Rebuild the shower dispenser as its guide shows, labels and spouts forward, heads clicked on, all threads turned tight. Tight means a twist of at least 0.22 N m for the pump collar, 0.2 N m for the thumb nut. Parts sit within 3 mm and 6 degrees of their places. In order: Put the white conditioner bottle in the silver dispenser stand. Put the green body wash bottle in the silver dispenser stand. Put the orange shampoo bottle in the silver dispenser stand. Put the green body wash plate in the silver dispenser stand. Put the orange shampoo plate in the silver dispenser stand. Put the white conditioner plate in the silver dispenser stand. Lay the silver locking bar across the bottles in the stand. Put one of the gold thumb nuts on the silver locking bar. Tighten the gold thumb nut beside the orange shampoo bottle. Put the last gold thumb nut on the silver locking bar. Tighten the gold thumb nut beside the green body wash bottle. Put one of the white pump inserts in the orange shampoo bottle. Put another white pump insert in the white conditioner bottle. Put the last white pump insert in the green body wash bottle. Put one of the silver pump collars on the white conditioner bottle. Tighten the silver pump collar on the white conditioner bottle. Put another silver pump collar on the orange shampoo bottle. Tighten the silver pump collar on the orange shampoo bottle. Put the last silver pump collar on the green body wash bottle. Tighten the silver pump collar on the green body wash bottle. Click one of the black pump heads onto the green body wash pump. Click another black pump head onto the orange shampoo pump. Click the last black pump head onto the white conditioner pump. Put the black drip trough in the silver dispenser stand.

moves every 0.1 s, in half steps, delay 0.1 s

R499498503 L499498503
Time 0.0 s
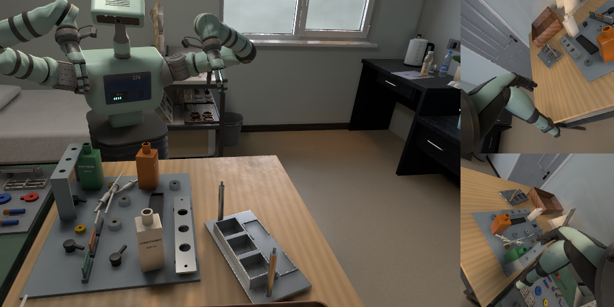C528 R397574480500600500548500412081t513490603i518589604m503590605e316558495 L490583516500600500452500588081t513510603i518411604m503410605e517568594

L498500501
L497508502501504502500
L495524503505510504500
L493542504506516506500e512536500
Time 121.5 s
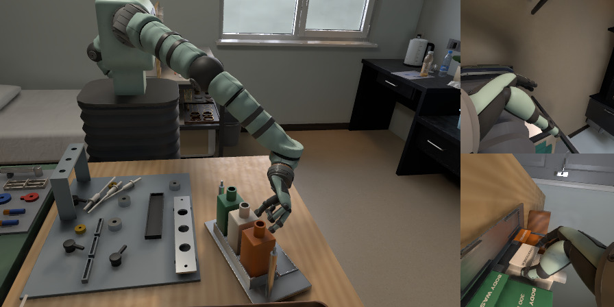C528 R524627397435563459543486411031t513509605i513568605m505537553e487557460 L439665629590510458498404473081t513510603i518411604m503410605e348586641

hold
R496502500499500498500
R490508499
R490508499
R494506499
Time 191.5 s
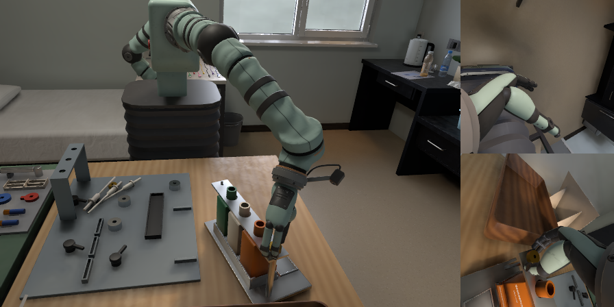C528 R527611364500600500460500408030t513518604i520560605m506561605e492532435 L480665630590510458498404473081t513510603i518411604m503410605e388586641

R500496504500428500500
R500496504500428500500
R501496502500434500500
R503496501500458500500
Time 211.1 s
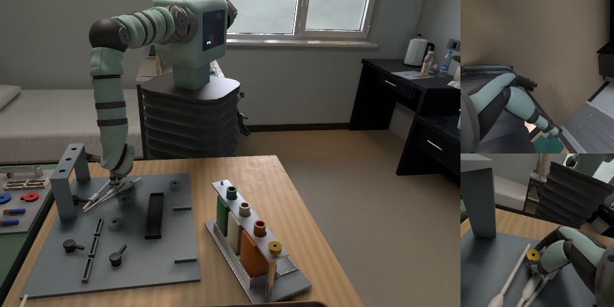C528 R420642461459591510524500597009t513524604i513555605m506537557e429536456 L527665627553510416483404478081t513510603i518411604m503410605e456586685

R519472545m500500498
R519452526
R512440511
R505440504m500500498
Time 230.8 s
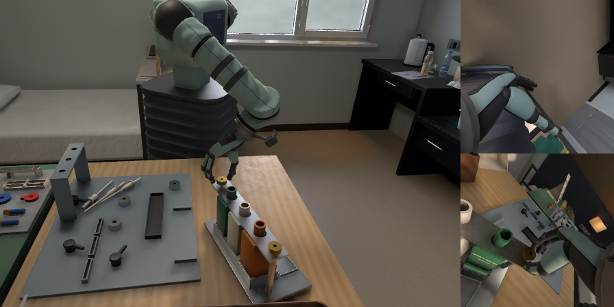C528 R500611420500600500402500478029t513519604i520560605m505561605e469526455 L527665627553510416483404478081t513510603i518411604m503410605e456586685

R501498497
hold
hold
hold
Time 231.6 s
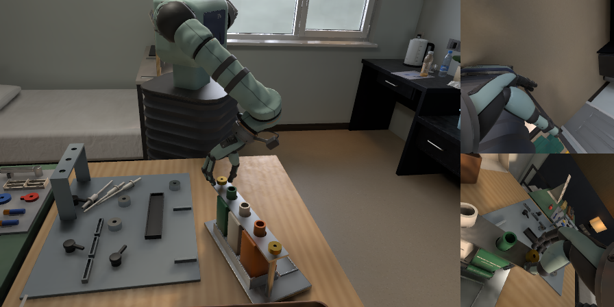C528 R500611419500600499402500478029t513519604i520560605m505561605e470526455 L527665627553510416483404478081t513510603i518411604m503410605e456586685

R492494533
R486496549
R481496507
R483496454
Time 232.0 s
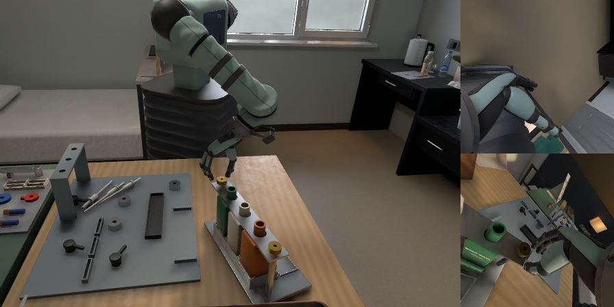C528 R497611423500600499403500477029t513519604i520560605m505561605e466524454 L527665627553510416483404478081t513510603i518411604m503410605e456586685

R512498432
R538498441
R540500492t508507500
R526500550t503503500
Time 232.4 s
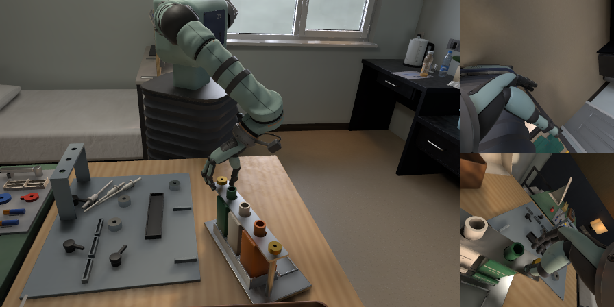C528 R502611415500600500403500477031t512517605i520560605m505561605e473528455 L527665627553510416483404478081t513510603i518411604m503410605e456586685

R492496571t501501500e477474498
R462494564e459472495
R461494513
R476494454
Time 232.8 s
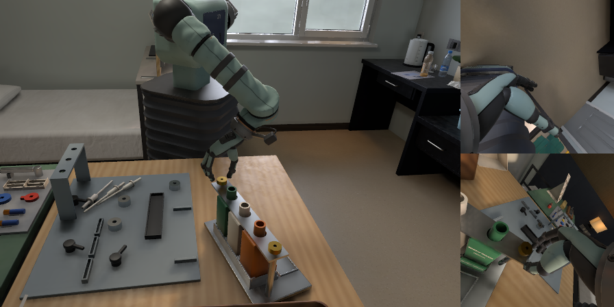C528 R497611424500600499403500477030t513518605i520561605m505561605e467524454 L527665627553509416483404479081t513510603i518411604m503410605e456586685

R510498433
R540500440
R540500489t507507500
R525500548t502503500
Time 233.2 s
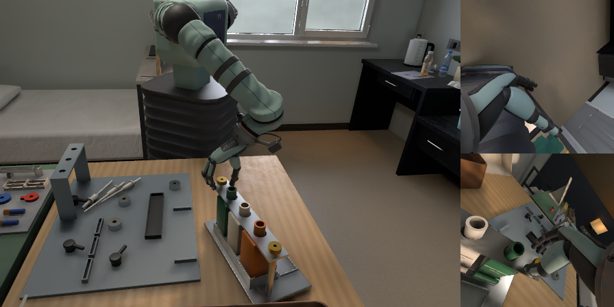C528 R502611414500600500403500477031t513517605i520560605m505561605e474528456 L527665627553510416483404478081t513510603i518411604m503410605e456586685

R491496572t500501500
R463494565
R461494513
R476494454
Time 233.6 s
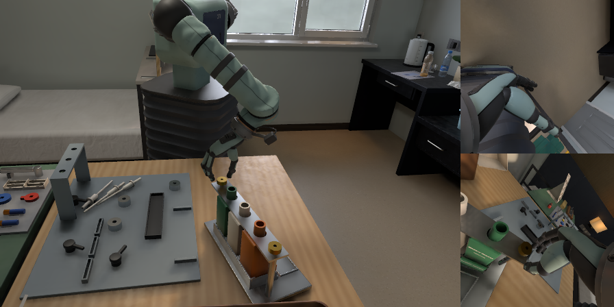C528 R497611424500600499403500477030t513519605i520561605m505561605e467524454 L527665627553509416483404479081t513510603i518411604m503410605e456586685

R510498433
R540500440t504502500
R540502489t508507500
R525500548t503503500
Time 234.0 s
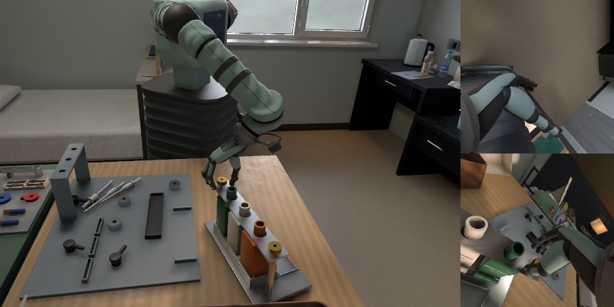C528 R502611414500600500403500477031t512517605i520560605m505561605e474528456 L527665627553510416483404478081t513510603i518411604m503410605e456586685

R491494572t501501500
R463492565
R461494513
R476496454
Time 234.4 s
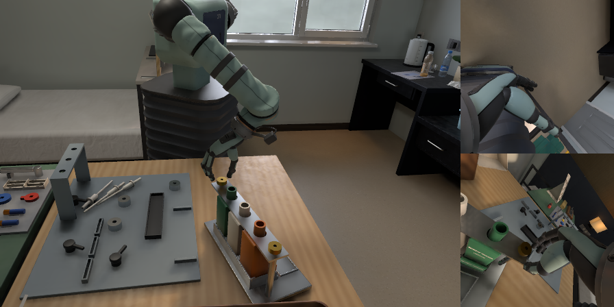C528 R497610424500600499403500477030t513518605i520561605m505561605e467524454 L527665627553509416483404479081t513510603i518411604m503410605e456586685

R510500433
R540500440
R540500489t507507500
R525500548t502503500
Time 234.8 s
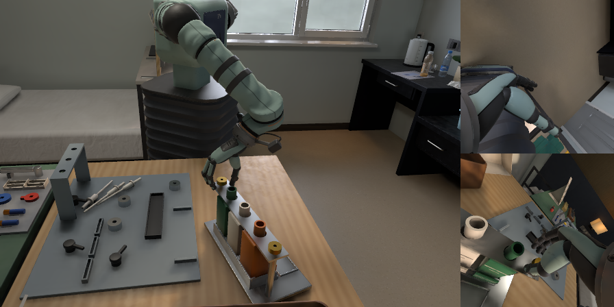C528 R502611414500600500403500477031t513517605i520560605m505561605e474528456 L527665627553510416483404478081t513510603i518411604m503410605e456586685

R491496572t500501500
R463494565
R461494513
R476494454
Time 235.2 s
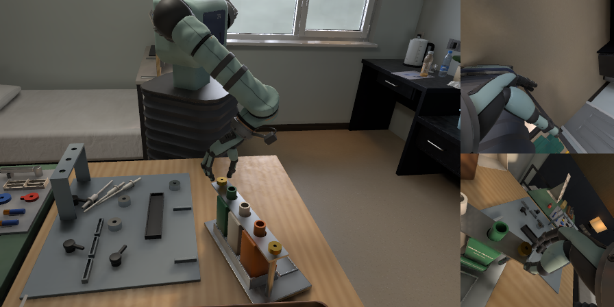C528 R497611424500600499403500477030t513519605i520561605m505561605e467524454 L527665627553509416483404479081t513510603i518411604m503410605e456586685

R510498430
R539500438t504502500
R541502491t508507500
R526500550t503503500
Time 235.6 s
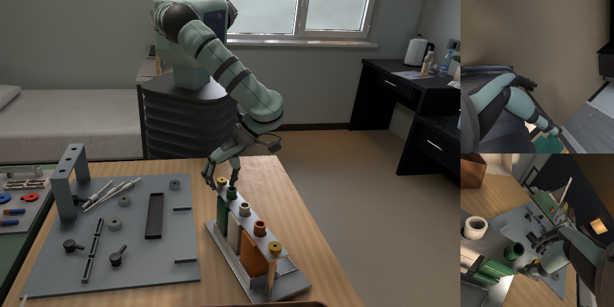C528 R502611414500600500403500477031t512517605i520560605m505561605e474528456 L527665627553510416483404478081t513510603i518411604m503410605e456586685

R491494572t501501500
R462492564
R461494513
R474496455
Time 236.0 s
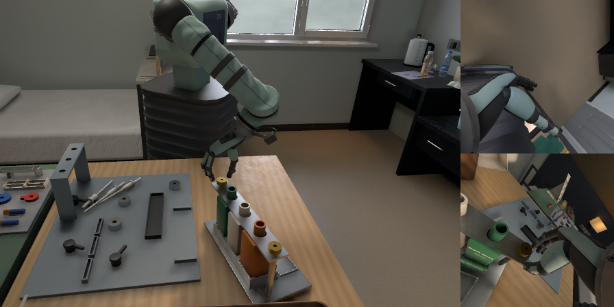C528 R497610424500600499403500477030t513519605i520561605m505561605e467524454 L527665627553509416483404479081t513510603i518411604m503410605e456586685

R510500433
R539500438
R542500488t510507500
R527500547t503503499
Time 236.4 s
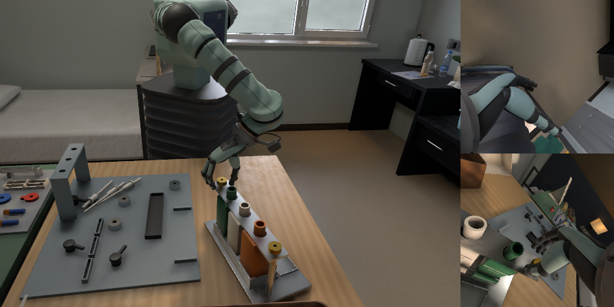C528 R502611415500600500403500477030t512518605i520560605m505561605e474528456 L527665627553510416483404478081t513510603i518411604m503410605e456586685

R490496570t501501500
R465494569t500499500
R475492528
R497494480
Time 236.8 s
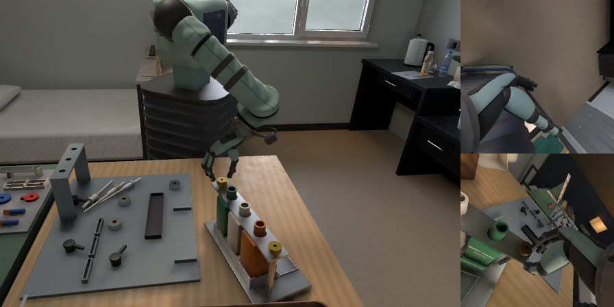C528 R498610425500600499403500477030t513518604i520561605m505561605e467524455 L527665627553509416483404479081t513510603i518411604m503410605e456586685

R509500466
R509502473
R505500485
hold
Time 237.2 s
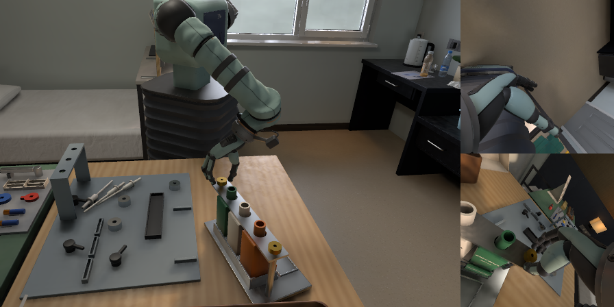C528 R500611419500600500403500477030t513518604i520560605m505561605e470526455 L527665627553510416483404478081t513510603i518411604m503410605e456586685

R498494501
hold
hold
hold
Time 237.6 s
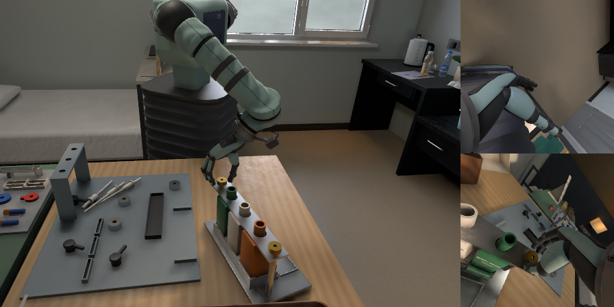C528 R499611419500600499403500477030t513518604i520560605m505561605e470526455 L527665627553510416483404478081t513510603i518411604m503410605e456586685

hold
R501498502
hold
R501498502
R501500502
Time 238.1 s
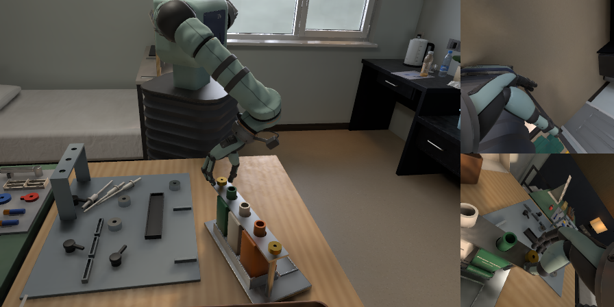C528 R500611419500600499403500477030t513518604i520560605m505561605e470526455 L527665627553510416483404478081t513510603i518411604m503410605e456586685

R501500502
hold
hold
Rt500502500i500497500m500498500
Rt500505500i500495500m500495500
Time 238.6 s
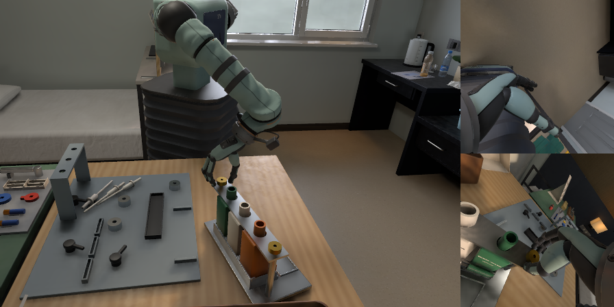C528 R500611419500600499403500477030t513518604i520560605m505560605e470526455 L527665627553510416483404478081t513510603i518411604m503410605e456586685

Ri500495500
Rt499504500i500495500m500495500
Rt499499500i500496500m500495500
Rt500509498i499496499m500496499
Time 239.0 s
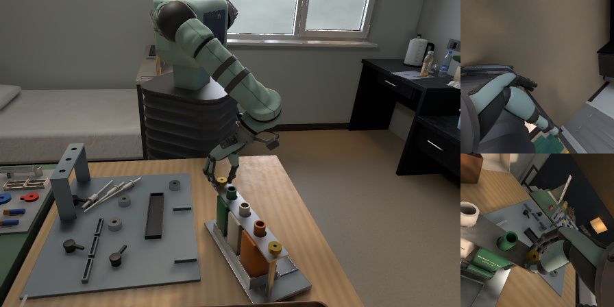C528 R500611419500600499403500477021t513521605i520554606m505555606e470526455 L527665627553510416483404478081t513510603i518411604m503410605e456586685

Rt502523492i498490496m500491496
Rt504535484i498485493m499486492
R501496502500506500500t504534483i498485493m499485492
R499496503500528500500t504534483i498484494m499483492
R499496503500550500500
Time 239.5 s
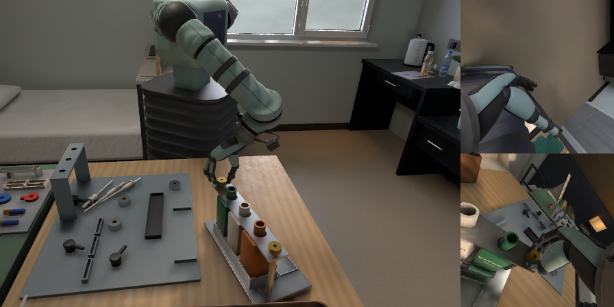C528 R500612419500600500401500486016t512525604i521552604m505555605e472527455 L527665627553510416483404478081t513510603i518411604m503410605e456586685

R499496503500562500500t505533484
R499496503500562500500t506531486i496487495m499483492
R499496503500548500500t508526489i496490496m499486494
R499496506500536500500t510521492i496492497m499488495
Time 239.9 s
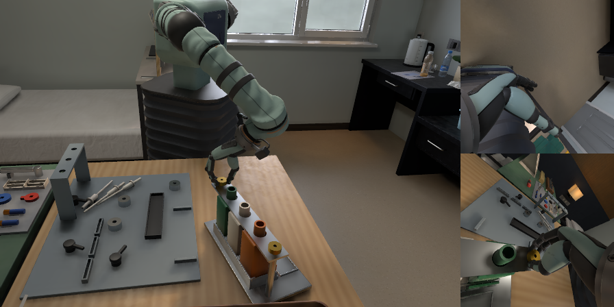C528 R500612418500600500404500528015t507525603i521551604m506555605e476533456 L527665627553510416483404478081t513510603i518411604m503410605e456586685

R499496506500530500500t510519494i497493498m499489496
R501496506500528500500t511518494i498494498
R501496506498526501500t510517495
R500496504500526500500t510517495m500490496
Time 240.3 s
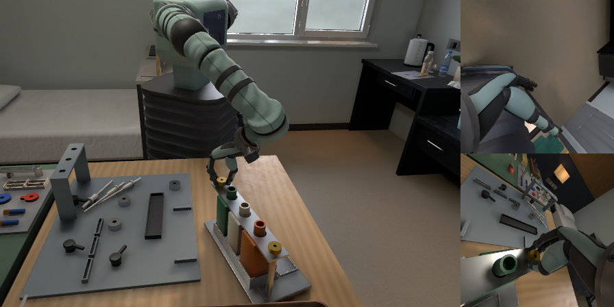C528 R500612419499600500412499548016t509524604i521552605m505555605e478535456 L527665627553510416483404478081t513510603i518411604m503410605e456586685

R500496504499528498500t510519493i497492497m500489495
R500496504500528500500t511521493i497491497m500488495
R500496504500528500500t511521492
R501496506500526500500t512524491i497490496m500487494
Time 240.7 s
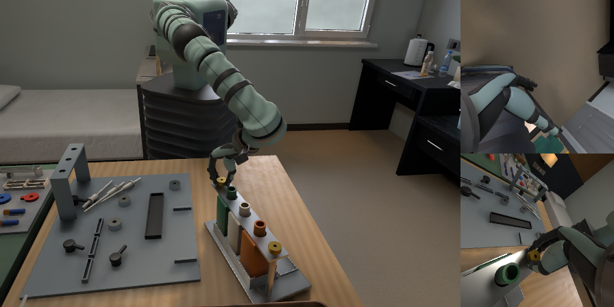C528 R500612418499600500424500565016t509524604i521551605m505555605e479538457 L527665627553510416483404478081t513510603i518411604m503410605e456586685

R501496506500518500500m499486494
hold
Rt513524491
hold
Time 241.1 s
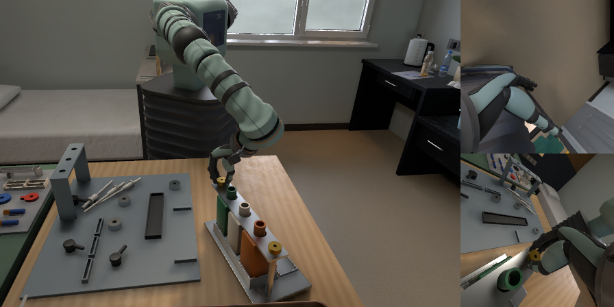C528 R500612418499600500429500570016t509524604i521551605m504555605e479539457 L527665627553510416483404478081t513510603i518411604m503410605e456586685

Rt510518494i498493498m500490496
Rt504506499i499498499m500497499
Rt500499500i500501500m500501500
Rt500499500i500501500m500501500
R503496505t500498500i500502500m500502500
Rt501498500i499501500m500503500
Rt501495500i499505500m500505500
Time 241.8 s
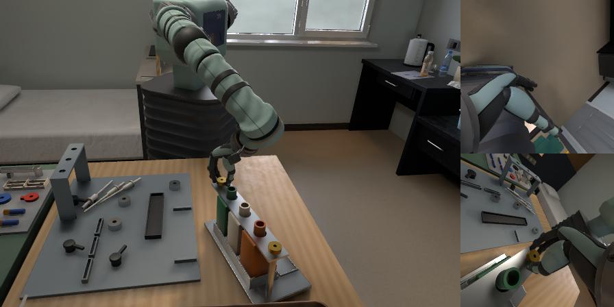C528 R500611419499600500429500571021t509522604i522554605m504557605e479540457 L527665627553510416483404478081t513510603i518411604m503410605e456586685

Rt502496500i499506500m501503500
Rt503497500i499506500
Ri499503500
hold
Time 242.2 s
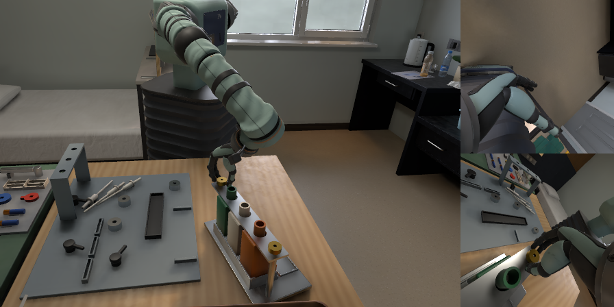C528 R500612419499600500429500571030t511518604i520560605m505560605e479540457 L527665627553510416483404478081t513510603i518411604m503410605e456586685

hold
Rt501500500
hold
R499494503
R499484503
R498474504
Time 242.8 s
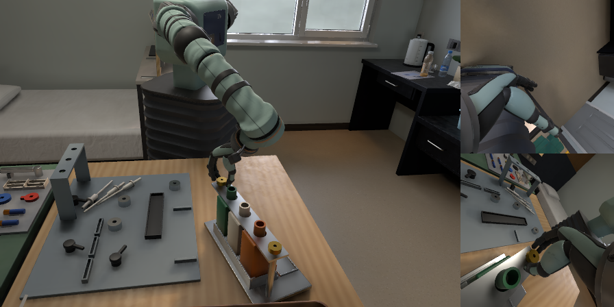C528 R500610419499600500429500571030t512518604i520561605m505560605e478539456 L527665627553510416483404478081t513510603i518411604m503410605e456586685

R483468511
R467470523503498501500
R445480537505496504500
R428492547508496505500
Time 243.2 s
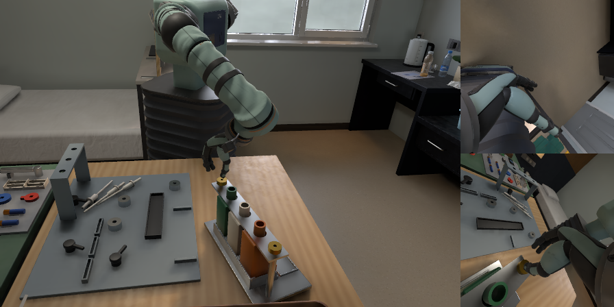C528 R493605423498600501428498569030t513518604i520561605m505560605e468530454 L527665627553510416483404478081t513510603i518411604m503410605e456586685

R416496555508496505500
R412496559508494505500
R412498559510494505500
R412498559510496505500
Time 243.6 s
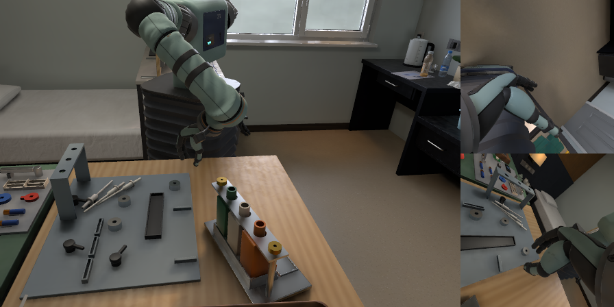C528 R474605436495600507425492566030t513518604i520561605m505560605e448523454 L527665627553510416483404478081t513510603i518411604m503410605e456586685

R414498558509496506500
R414498558509494506500
R411498558510494508500
R414502558510496508500
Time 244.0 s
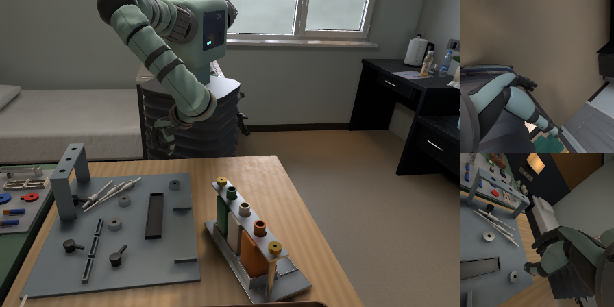C528 R455605448491599512423485562030t513518604i520561605m505560605e433518458 L527665627553510416483404478081t513510603i518411604m503410605e456586685

R420522553509496506500
R430546546509494506500
R452570532509494506500
R474582519506496506500
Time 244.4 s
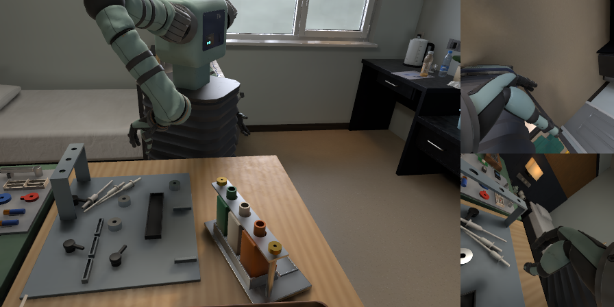C528 R439616458486597518421478558030t513518604i520561605m505560605e430519459 L527665627553509416483404479081t513510603i518411604m503410605e456586685

R487578510505496504500
R494566506504498502500
R496548505501498502500
R496528505
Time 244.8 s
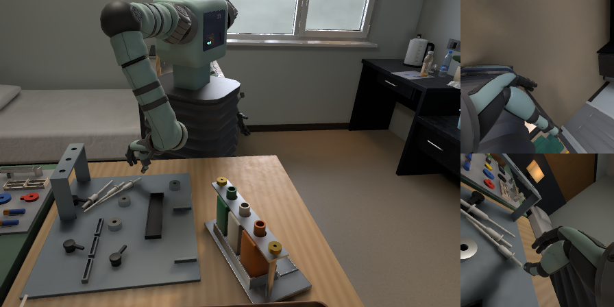C528 R437631460483596521421474556030t513518604i520561605m505560605e439529454 L527665627553510416483404478081t513510603i518411604m503410605e456586685

R499512503
R502504503500500500500
hold
hold
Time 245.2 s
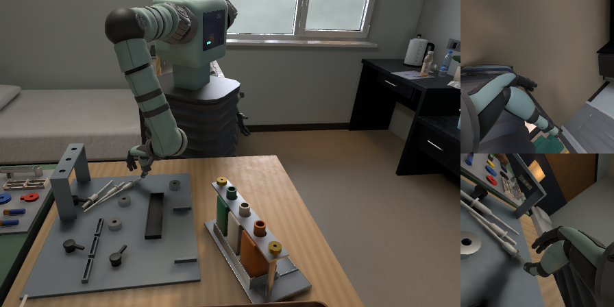C528 R436633460483596521421474555030t513518604i520561605m505560605e440531454 L527665627553510416483404478081t513510603i518411604m503410605e456586685

hold
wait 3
R498508501t500502500i500498500m500497500
R497518502t500504500i500496500m500495500
R495524503498498501500e517516497
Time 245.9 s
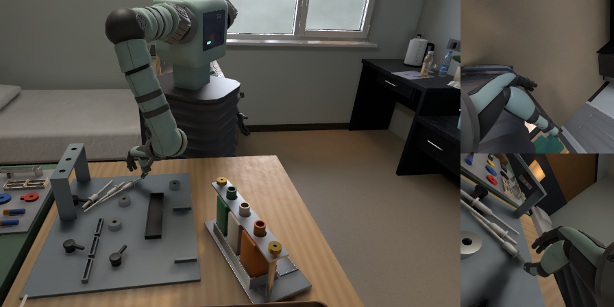C528 R436635460483596521421474555028t513519604i520560605m505559605e441532454 L527665627553510416483404478081t513510603i518411604m503410605e456586685

R493528504t500503500i500496500e518520496
R495524503t500503500i500499500m500498499
R498516504t501514496i499494498m500493497
R500506504t500499500i500501500m501500500
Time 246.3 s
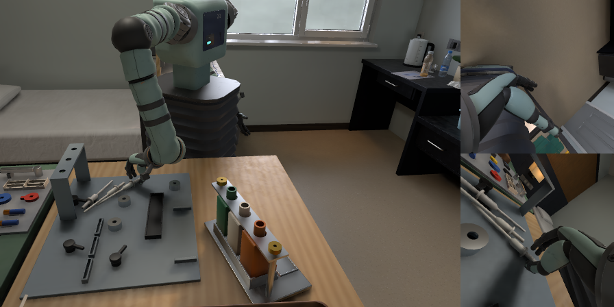C528 R434641461482596520421474555020t513523604i520556605m505555605e444537453 L527665627553510416483404478081t513510603i518411604m503410605e456586685

R501500502t501509498i500495499m500496499
Rt499494502i501502501m500504502
Rt500503500i500499500m500499500
Rt499494502i500502501m500504501
hold
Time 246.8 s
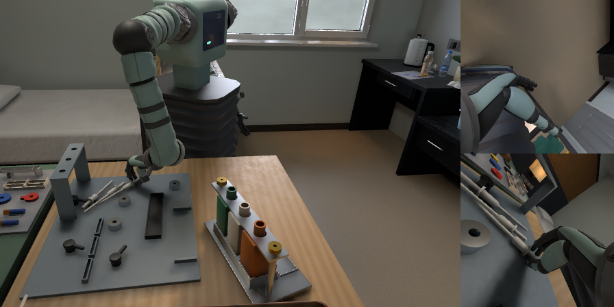C528 R434642461482596520421474555016t513526604i520555605m505554605e444537453 L527665627553510416483404478081t513510603i518411604m503410605e456586685

R503496501t500496501
Ri500501500m500501500
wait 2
Rt500505500i500495500m500496500
Ri500496500
Rt500505500i500495500m500496500
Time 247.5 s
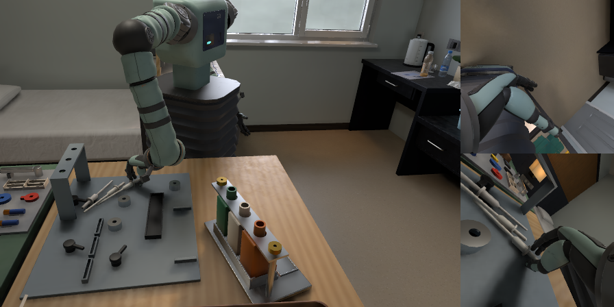C528 R434642461482596520421474555014t513526605i520553605m505553605e444537453 L527665627553510416483404478081t513510603i518411604m503410605e456586685

Rt500504500i500495500m500495500
Rt500502499i500499500m500499500
Rt500506498i500497499m500497499
Rt500501500i500499500m501500500
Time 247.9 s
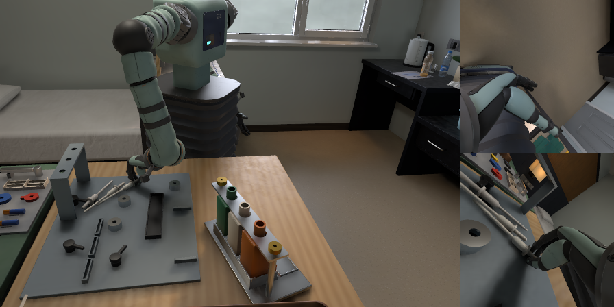C528 R434642461482596520421474555007t513530604i520550605m505550605e444537453 L527665627553510416483404478081t513510603i518411604m503410605e456586685

Rt500504499i500497499m500498499
Rt501507498i499495499m500496499
Rt501509497
R510494501
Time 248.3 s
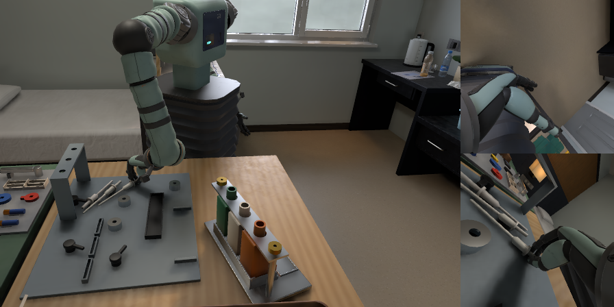C528 R434642461482596520421474555004t513532604i520548605m506549605e444537453 L527665627553510416483404478081t513510603i518411604m503410605e456586685

R522490501m500496498
R523476500502502499500i499495498
R518452498503506498500
R511428495506514494500
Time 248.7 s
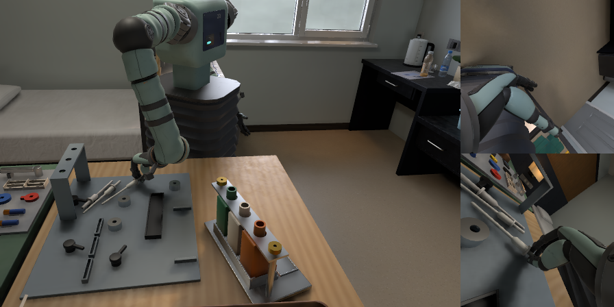C528 R438636460484596521421474556004t513532604i520548605m506548604e443533453 L527665627553510416483404478081t513510603i518411604m503410605e456586685

R507412493511522491500
R508402490514528489500
R507396489515532486500
R509392487514532484500
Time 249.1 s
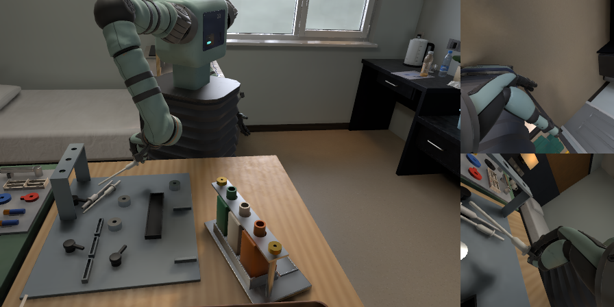C528 R440616458497595531431476569004t513532604i520548605m506548604e430520458 L527665627553510416483404478081t513510603i518411604m503410605e456586685

R510392489514532484500
R510392489514532484500
R510392489513532483500
R510392489512534481500e451478538
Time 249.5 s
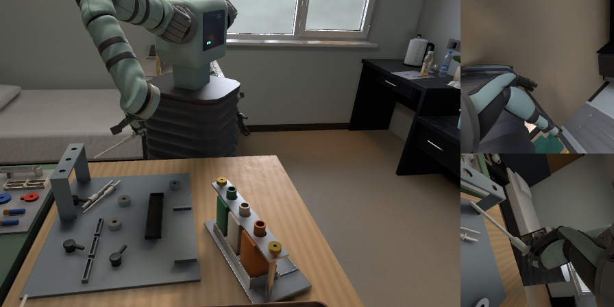C528 R442593456518591538446477581004t513532604i520548605m506548604e418512467 L527665627553510416483404478081t513510603i518411604m503410605e456586685

R511394491511534479500e453482539
R513402487509532480500e466484533
R519416481507532481500e480488522
R530440472506532480500e491500508
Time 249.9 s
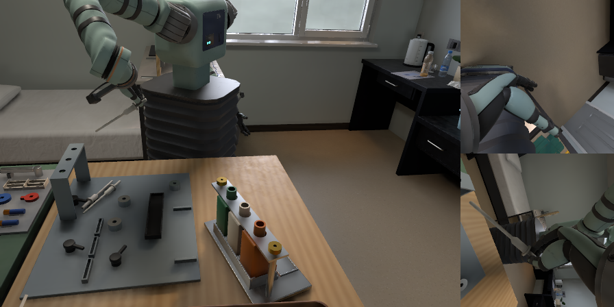C528 R445572453540584536464478591004t513532604i520548605m506548604e410508474 L527665627553510416483404478081t513510603i518411604m503410605e456586685

R541464463505532478500
R547482454503532479500
R549494450502532480500
R552498451501532478500
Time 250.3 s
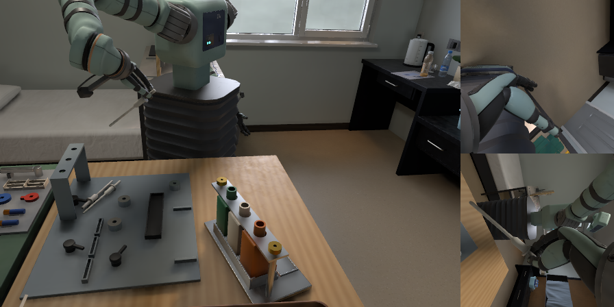C528 R455567443560576526484480597004t513532604i520548605m506548604e412511471 L527665627553510416483404478081t513510603i518411604m503410605e456586685

R554500450498534478500
R554498450496534479500
R552498451495534480500
R552500451493534481500
